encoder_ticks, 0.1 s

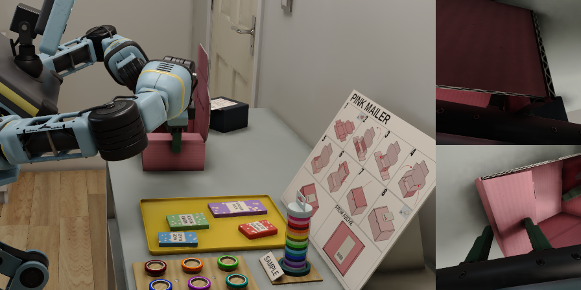R joints 145 36 -89 102 112 -75 70, 533 -71 80, 6 40 -92, 4 92 40, 55. L joints 149 38 -101 122 70 -82 81, 557 147 27, 56 4 -83, 5 99 9, 13. Torso joints 203. Base. Camera 330 -1576 599, 19 92 -33, 98 -19 5
3703,2454,1038,3204,3317,1195,2840,55,3738,2486,902,3435,2839,1114,2971,13,203,0,0,2048

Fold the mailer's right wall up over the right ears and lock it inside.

3745,2407,990,3226,3239,1165,2908,55,3733,2476,888,3438,2813,1107,2985,10,204,0,0,2048
